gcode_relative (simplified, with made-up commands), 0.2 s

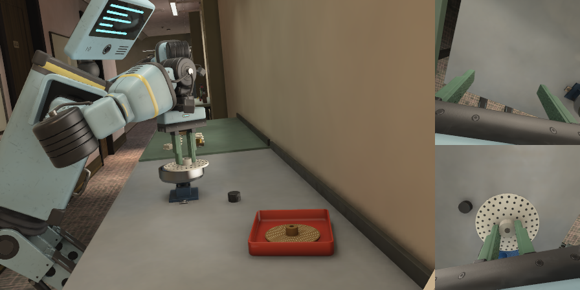R 339 -445 130, -1 -1 -100, -96 -29 1, 25. L 432 15 204, 0 0 -100, 0 -100 0, 110. Base. Camera 165 -1435 333, 25 95 -17, 96 -27 -9

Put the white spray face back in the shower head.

T1 G91 G1 X1.4 Y39.3 Z17.8 A-0.2 B-0.1 C0.0 S0.0
